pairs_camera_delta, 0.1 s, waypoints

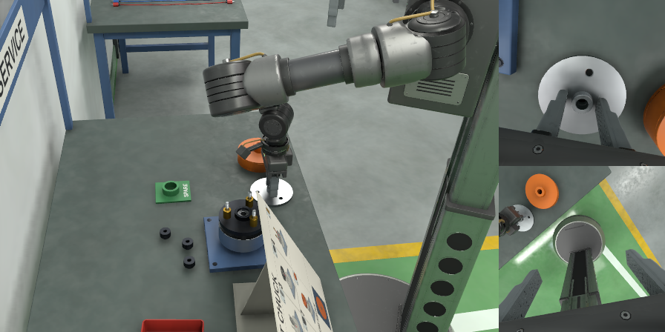R 216 -383 1406, -3 79 61, 29 -58 76, 110. L 58 54 1466, -3 79 61, -14 -61 78, 38. Base. Camera 957, 3 -79 -61

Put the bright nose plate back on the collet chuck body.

R: position x=+0 y=+0 z=+0 | L: position x=+0 y=+0 z=+0 rotation rx=-0.1 ry=-0.2 rz=+0.2 grip=-38
